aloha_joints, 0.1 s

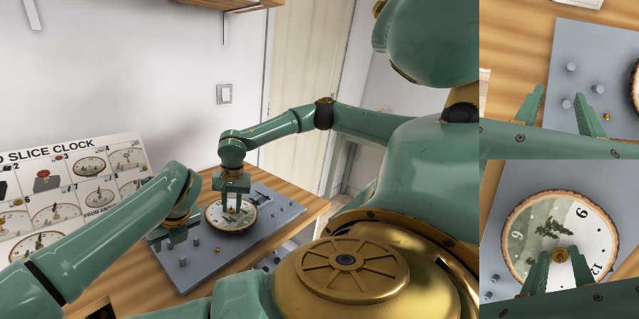R joints 106 10 -108 82 -108 87 -87, 524 -15 60, 0 0 -100, 75 67 0, 30. L joints 78 54 -73 129 -157 106 33, 485 206 92, 40 -3 -92, -9 -100 0, 45. Torso joints 251. Base. Camera 85 354 483, 68 -61 -41, -66 -75 3
[1.366, 0.937, -1.272, 2.243, -2.746, 1.847, 0.573, 0.41, 1.858, 0.171, -1.888, 1.437, -1.890, 1.524, -1.510, 0.28, 0.251, 0.000, 0.000, 0.000]

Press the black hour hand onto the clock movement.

[1.366, 0.937, -1.272, 2.243, -2.746, 1.848, 0.573, 0.41, 1.864, 0.172, -1.894, 1.443, -1.882, 1.518, -1.602, 0.00, 0.251, 0.000, 0.000, 0.000]
